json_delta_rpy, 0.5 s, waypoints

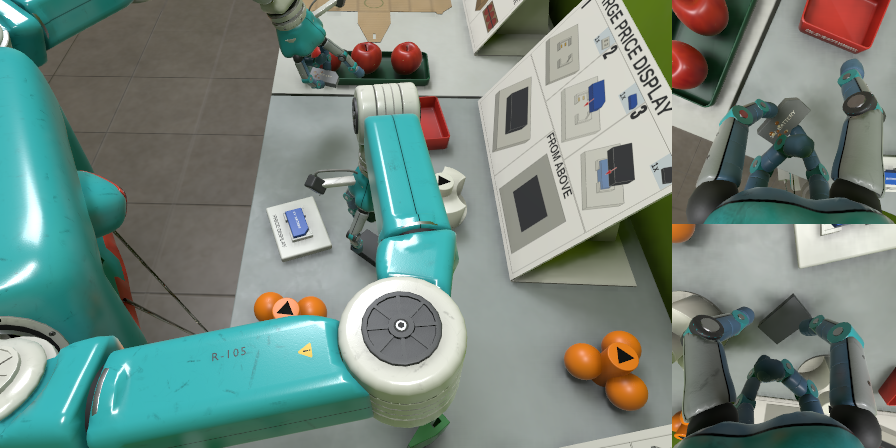R 482 -135 74, 0 -2 -100, 91 42 -1, 16, tips 0 -47 123, 29 0 123, 0 -17 79, -30 0 123. L 550 182 114, 37 -8 -92, 61 -72 31, 43, tips 0 74 123, 18 0 124, 0 17 79, -18 0 124. Camera 236 -492 667, 26 53 -81, 89 -46 -1

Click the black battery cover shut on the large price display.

{"right": {"position": {"x": 0.9, "y": -0.8, "z": -15.3}, "rotation": {"roll": 1.2, "pitch": 0.1, "yaw": -3.6}, "thumb": {"thumb_x": 0.0, "thumb_y": 3.0, "thumb_z": 0.5}, "index": {"index_x": 5.4, "index_y": 0.0, "index_z": 0.0}, "middle": {"middle_x": 0.0, "middle_y": 4.5, "middle_z": 8.9}, "ring": {"ring_x": -4.9, "ring_y": 0.0, "ring_z": 0.0}}, "left": {"position": {"x": -0.1, "y": 0.2, "z": 0.2}, "thumb": {"thumb_x": 0.0, "thumb_y": -0.6, "thumb_z": 0.0}, "index": {"index_x": -18.7, "index_y": 0.0, "index_z": -9.7}, "middle": {"middle_x": 0.0, "middle_y": 0.1, "middle_z": -0.3}, "ring": {"ring_x": 18.8, "ring_y": 0.0, "ring_z": -9.8}}}
